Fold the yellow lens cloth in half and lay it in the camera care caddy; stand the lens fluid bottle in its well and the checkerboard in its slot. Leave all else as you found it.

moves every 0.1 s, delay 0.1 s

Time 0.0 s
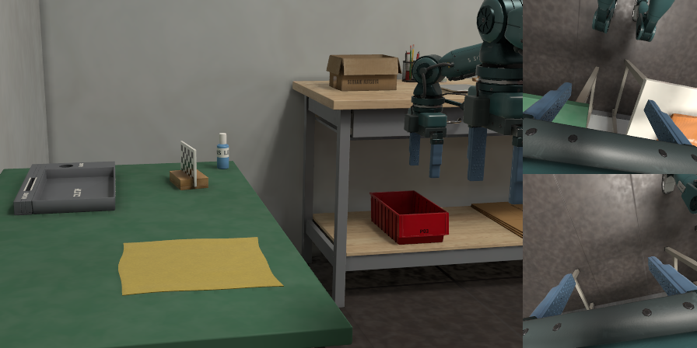C512 R589583642500600499515499401110e650508601 L576551484500600500515499401110e600508414

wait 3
R500501501500499501500
R500502503500499503500
R500503503500499504500e509507504
R500504504500498505500e511510506
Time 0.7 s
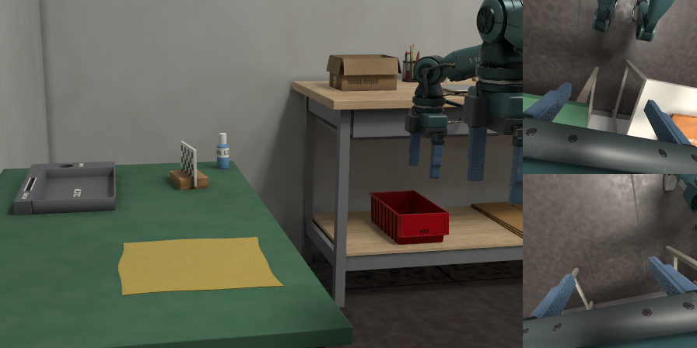C512 R589583642497600499516500401110e651510602 L576551484500600500515500401110e600508414

R499506504500498505500e512511506
R499507504500497506500e512512506
R497507504500497507500e513515507
R496507505500496508500e514518508
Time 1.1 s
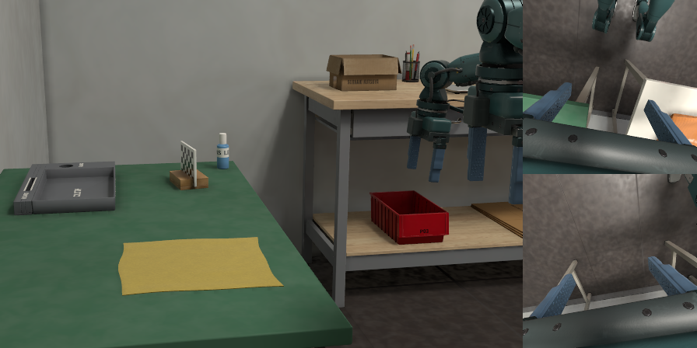C512 R588586644488599499520501402110e657515604 L576551484500600500515500401110e600508414

R494509504500495509500e513519508
R492510503500495509500e513521508
R489510503501495510500e512523508
R486510501501494511500e511526509
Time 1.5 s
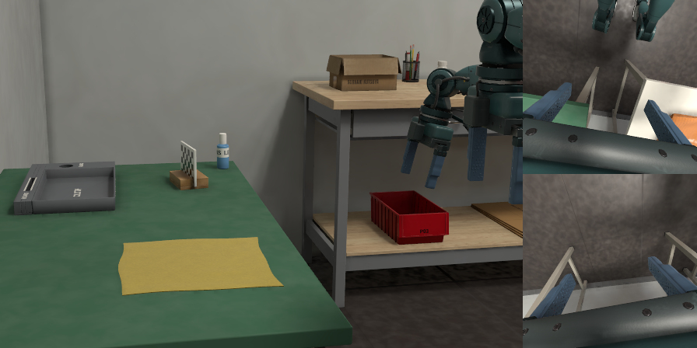C512 R585590646475597498527505404110e662524608 L576551484500600500515500401110e600508414

R483510500501493512500e511528508
R480508498501493512500e508529508
R476507497502492513500e505531508
R471505493503491513500e502530507
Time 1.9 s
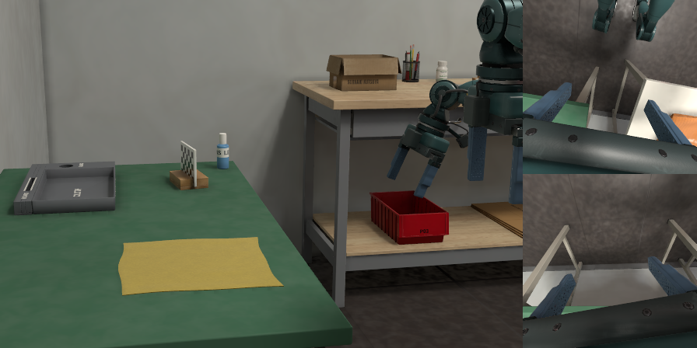C512 R578593645461592496534511407110e665533610 L576551484500600500515500401110e600508414

R459504483502489514500e492532509
R440503463499485513500e474533512
R425501440496481511500e456530513
R426498424495479507500e448521509
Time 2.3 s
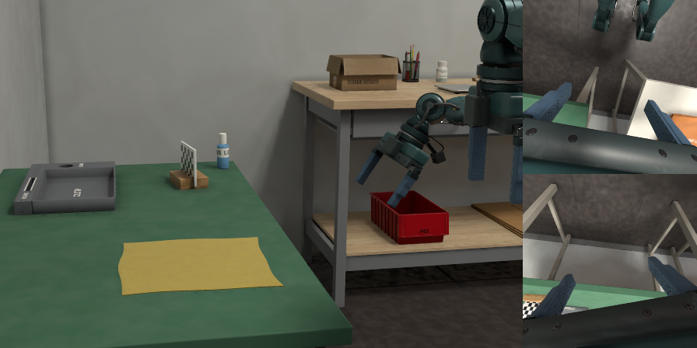C512 R553594630445582485551519416110e656549616 L576551484500600500515499401110e599508414

R437496414494479503500e443517506
R451497410494478498500e443513500
R465494409496476494500
R478494410499475492500
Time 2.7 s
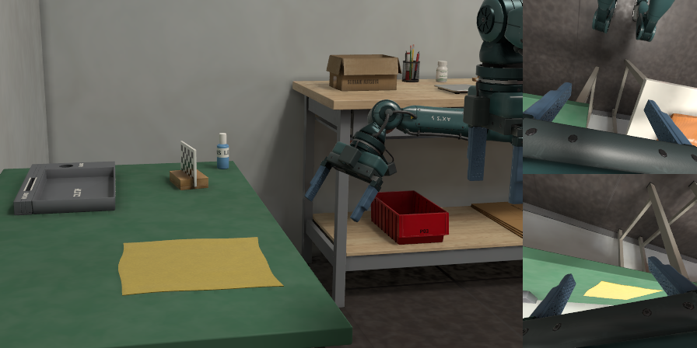C512 R533593598452580464573514433110e638554617 L576551484500600500515499401110e600508414

R487489415502476491500e446497487 Le500500499
R494486423505477492500e448490482
R499481430507478493500e454482480
R505483438509479493500e458482478
